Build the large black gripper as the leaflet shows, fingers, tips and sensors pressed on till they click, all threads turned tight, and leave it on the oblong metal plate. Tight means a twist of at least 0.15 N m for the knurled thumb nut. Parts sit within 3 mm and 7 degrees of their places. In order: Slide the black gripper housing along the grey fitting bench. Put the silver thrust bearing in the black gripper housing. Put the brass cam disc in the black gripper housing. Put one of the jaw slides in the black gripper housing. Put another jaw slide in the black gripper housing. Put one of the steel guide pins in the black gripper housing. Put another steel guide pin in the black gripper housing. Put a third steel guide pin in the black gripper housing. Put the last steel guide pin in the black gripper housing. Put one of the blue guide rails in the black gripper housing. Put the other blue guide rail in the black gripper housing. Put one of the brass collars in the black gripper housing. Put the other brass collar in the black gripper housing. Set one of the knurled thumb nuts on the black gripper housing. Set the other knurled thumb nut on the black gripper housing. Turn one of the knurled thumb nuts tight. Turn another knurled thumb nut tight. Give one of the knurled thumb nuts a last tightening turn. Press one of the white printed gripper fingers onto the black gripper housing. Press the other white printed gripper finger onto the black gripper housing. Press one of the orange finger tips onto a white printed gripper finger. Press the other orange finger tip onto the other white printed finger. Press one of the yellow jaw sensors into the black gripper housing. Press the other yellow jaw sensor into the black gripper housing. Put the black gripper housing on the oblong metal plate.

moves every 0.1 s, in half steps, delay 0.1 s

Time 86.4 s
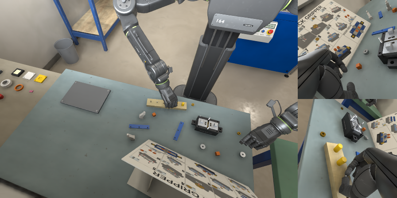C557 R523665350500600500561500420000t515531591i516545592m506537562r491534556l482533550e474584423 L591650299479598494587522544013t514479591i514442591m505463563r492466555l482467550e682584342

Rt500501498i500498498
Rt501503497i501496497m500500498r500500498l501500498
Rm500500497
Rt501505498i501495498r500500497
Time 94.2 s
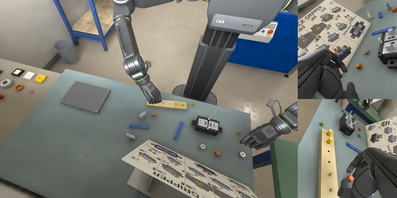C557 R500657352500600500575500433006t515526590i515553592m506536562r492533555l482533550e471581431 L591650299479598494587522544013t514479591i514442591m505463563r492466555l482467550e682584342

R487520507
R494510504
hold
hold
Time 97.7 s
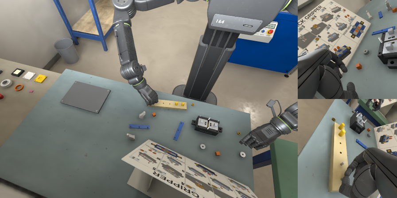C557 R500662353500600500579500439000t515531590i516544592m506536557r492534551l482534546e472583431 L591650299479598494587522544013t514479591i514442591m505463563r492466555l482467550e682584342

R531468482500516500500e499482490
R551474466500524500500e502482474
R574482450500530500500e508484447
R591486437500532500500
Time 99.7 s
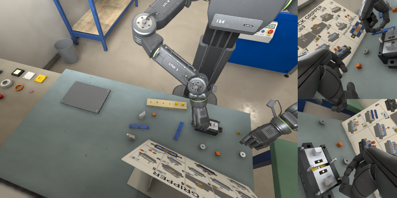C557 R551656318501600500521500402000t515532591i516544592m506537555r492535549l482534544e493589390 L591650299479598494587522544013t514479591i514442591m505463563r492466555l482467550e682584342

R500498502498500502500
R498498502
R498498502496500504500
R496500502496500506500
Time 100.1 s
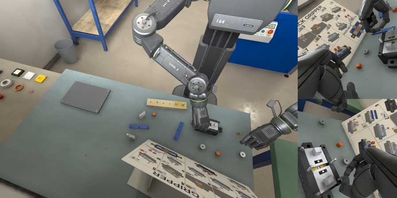C557 R551656317499600499521499402000t515532590i516544592m506537556r492535550l482534545e493589390 L591650298479598494587522544013t514479591i514442591m505463563r492466555l482467550e682584342

hold
R498502504498500504500
R500504504
R500504504
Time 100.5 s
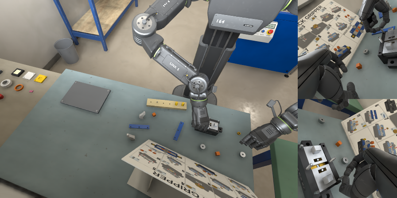C557 R551656318497600498521499402000t515532590i516544592m506537556r492535550l482534545e493589390 L591650298479598494587522544013t514479591i514442591m505463563r492466555l482467550e682584342

R500504502
R500504502i500497498m500499501r500499501l500500501
R500506502
hold
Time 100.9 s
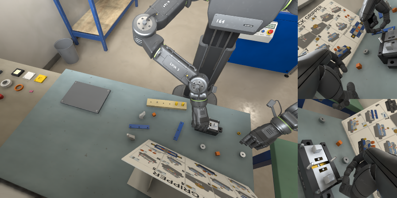C557 R551657317497600498521499402000t515531590i516544592m506537557r492535550l482534546e494590390 L591650299479598494587522544013t514479591i514442591m505463563r492466555l482467550e682584342

Rm500500499
Rt501505498i500496498r500501499l500500499
Rm500500498r500501498
Ri501495498m500500498l500501498
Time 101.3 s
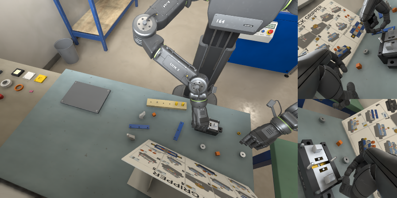C557 R551657317497600498521499402000t514531590i516544591m506537556r492535550l482534545e494590390 L591650299479598494587522544013t514479591i514442591m505463563r492466555l482467550e682584342

Rr500501498
R498500502m500501498
R498496502r499501498l500500499
R500496502494500502500
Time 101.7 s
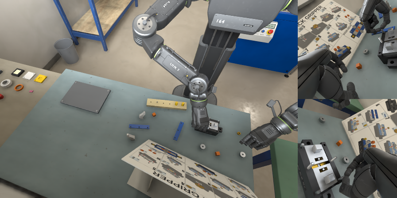C557 R551657317497600498521499402000t515531591i516543592m506537554r492536548l482535544e494590390 L591650299479598494587522544013t514479591i514442591m505463563r492466555l482467550e682584342

R502496502486500505500
R502500504i500497498
R500502504492500503500t501504498i500499499m500500501r500499502l501500501
R500504502m499500502l501500502
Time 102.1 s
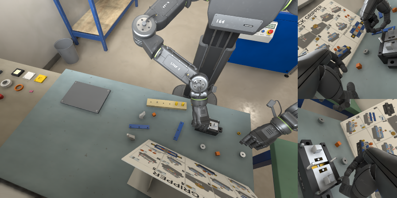C557 R551656317495600492522494403000t515531591i516543592m506538553r491536547l482535543e493591391 L591650299479598494587522544013t514479591i514442591m505463563r492466555l482467550e682584342

R500506502t501503498m499499503r500499503l501499502
Ri500498499
Rt501504498i501497499
Ri501496499
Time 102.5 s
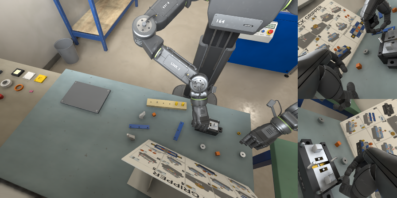C557 R551657317494600492521493403000t515532590i516544591m505537556r491535550l482534545e493592391 L591650299479598494587522544013t514479591i514442591m505463563r492466555l482467550e682584342

Rt501505498m500501499r500500499l500501499
Ri500495498m500501498r500501498
hold
R500500502m500500498r500501498l500501499
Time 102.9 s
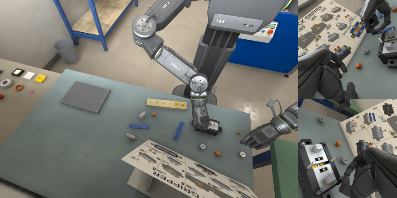C557 R551657317494600492522493403000t515532590i516544592m505537555r491536549l482535544e493592391 L591650299479598494587522544013t514479591i514442591m505463563r492466555l482467550e682584342

R500498502l500500499
R498496502
hold
Rt501504498i501497498
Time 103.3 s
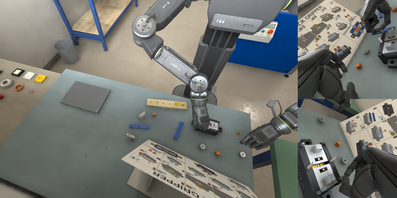C557 R551657317494600492522493403000t515531590i516543592m505537553r491536547l482535543e493591391 L591650298479598494587522544013t514479591i514442591m505463563r492466555l482467550e682584342

Rt501503499i501498499m500500501r500499501l501500501
Ri500498499m500500502r500499502
Rm500500503l501499502
Rr500500502
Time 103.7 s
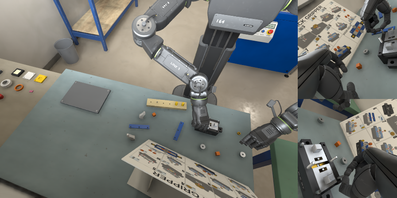C557 R551657317494600492522493403000t515532591i516544592m505537555r491535549l482534544e493591391 L591650299479598494587522544013t514479591i514442591m505463563r492466555l482467550e682584342

hold
hold
R498494504
R498490502500500502500
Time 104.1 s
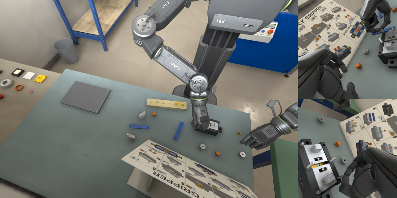C557 R551656317494600492522493403000t515532591i516544592m505537556r492535550l482534545e493591391 L591650298479598494587522544013t514479591i514442591m505463563r492466555l482467550e682584342

R500490502499500512500
R500494502498502522500
R502496502498502522500e516488479
Rt499502499i501497498m500500501l500500501
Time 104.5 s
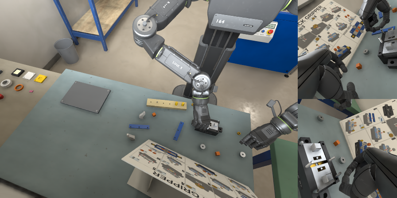C557 R550655317485599491521495402000t516533590i516543592m505537556r492535550l482534545e495590389 L591650299479598494587522544013t514479591i514442591m505463563r492466555l482467550e682584342

Rt499502499
Rt500503499i501496498m501500500l500501500
Rm500500499r500500499l500500499
Rt500504498i500496497m500500498r500500498l500501498
R499502508504504494500t500503498i500497498m500500499r500500499l500500499
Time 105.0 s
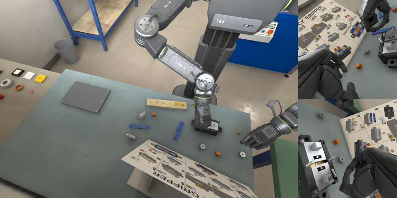C557 R550655317483598491521495402000t515533590i517542591m505537556r492535550l482534545e495589388 L591650299479598494587522544013t514479591i514442591m505463563r492466555l482467550e682584342

R497506516507510485500t500499499i500503499m500500502r500500502l500500501
R496510524510518475500t500494500i499509500m500499504r500499504l500499502
R494514529512522471500t500492501i499511500m500498504r500499503l501498503
R494510527510520475500i499508501m500499503r500500502l501498503
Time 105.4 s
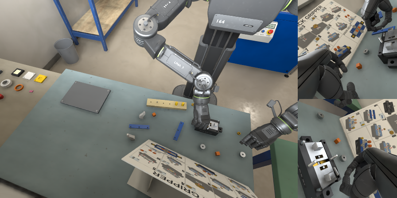C557 R550657320491600496514497401000t515530590i516548591m505536558r492534552l482534546e493591391 L591650298479598494587522544013t514479591i514442591m505463563r492466555l482467550e682584342

Rm500501503r500500502
R499506508
R500510504r500500502l500500501
R500514502
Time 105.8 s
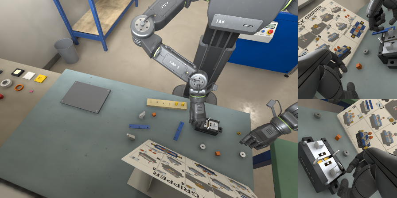C557 R550658322500600500507500400007t515525591i515553592m506537562r492534554l482532549e492592393 L591650299479598494587522544013t514479591i514442591m505463563r492466555l482467550e682584342

R502512502r500500501l500501501
hold
R506502502
R506500502
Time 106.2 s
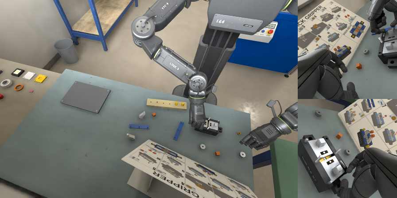C557 R550660322500600500507500400007t515525591i515553592m506537562r492534555l482533550e493593393 L591650298479598494587522544013t514479591i514442591m505463563r492466555l482467550e682584342

R508498501
R508498501
R508498501
R506498502
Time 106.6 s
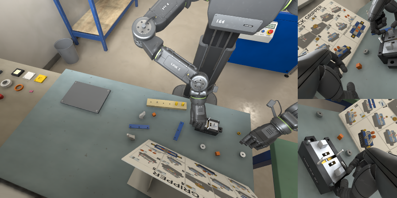C557 R551660322500600500507500400007t515525591i515553592m506537562r492534555l482533550e493594392 L591650298479598494587522544013t514479591i514442591m505463563r492466555l482467550e682584342

R502494502
R498486502
R498474500
R500472498500506502500
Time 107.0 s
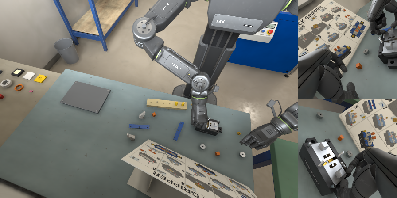C557 R552659322500600500507500400007t515525591i515553592m506537562r492534555l482533550e493593392 L591650298479598494587522544013t514479591i514442591m505463563r492466555l482467550e682584342

R508478493501516510500
R513488491501526516500
R517492489502532520500e549500454
R519494488504534520500e556494449
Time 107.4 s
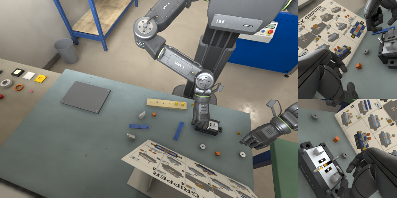C557 R553656321494600501498501400007t515525591i515553592m506537562r492534555l482533550e498592387 L591650299479598494587522544013t514479591i514442591m505463563r492466555l482467550e682584342

R517494489504534520500e558488449
R517496489504534522500e564484449
R519496488502534522500e575462440
R515494491501528518500e566446447
